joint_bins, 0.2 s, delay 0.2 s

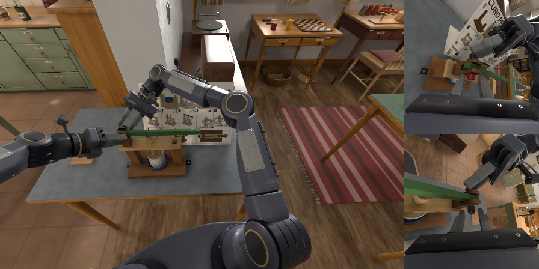R joints -1 71 49 47 -9 79 -148, 557 118 227, -33 75 -57, 18 65 74, 31. L joints 47 23 47 111 26 33 -30, 491 140 227, 40 -71 -59, -18 -69 71, 30. Torso joints 502. Base. Head -17 50. Camera 47 -22 711, 61 -19 -77, -30 -95 0

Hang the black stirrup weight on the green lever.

129 127 128 119 129 138 127 120 145 115 135 132 138 141 119 70 128 128 128 128 128 128
